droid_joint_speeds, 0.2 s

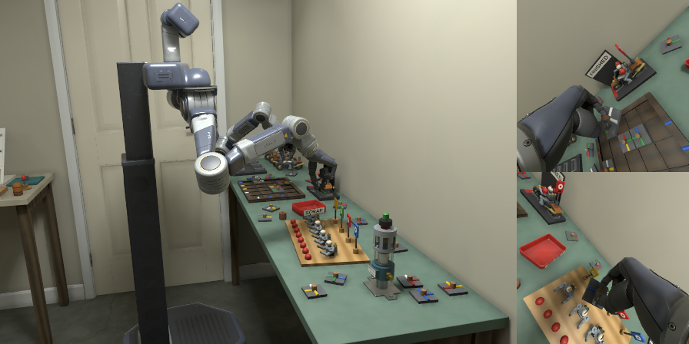R joints 89 58 -78 106 62 -72 -2, 450 -360 163, -1 0 -100, 98 20 -1, 3, tips 15 33 124, 16 57 126, 6 45 64, -10 41 58, -22 41 52. L joints 8 40 -50 101 -3 -105 34, 498 74 164, 1 24 -97, -100 2 0, 1, tips 15 -36 125, 16 -60 126, 7 -44 65, -10 -41 58, -22 -41 52. Torso joints 611. Base. Camera -146 -1578 566, 29 92 -25, 95 -30 -2

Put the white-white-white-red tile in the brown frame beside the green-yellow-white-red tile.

[0.01, 0.00, 0.00, 0.00, 0.01, 0.00, -0.01, 0.99, 0.000, 0.000, 0.000, 0.000, 0.000, 0.000, 0.000, 0.000, 0.000, 0.000, 0.000, 0.000, 0.000, 0.000, 0.000, -0.01, 0.00, 0.00, 0.00, 0.00, -0.01, 0.01, 1.00, 0.008, 0.000, -0.001, 0.000, 0.000, 0.000, 0.000, 0.000, 0.000, 0.002, -0.008, -0.007, 0.000, 0.000, 0.000, 0.000, -0.028, 0.178, 0.30]
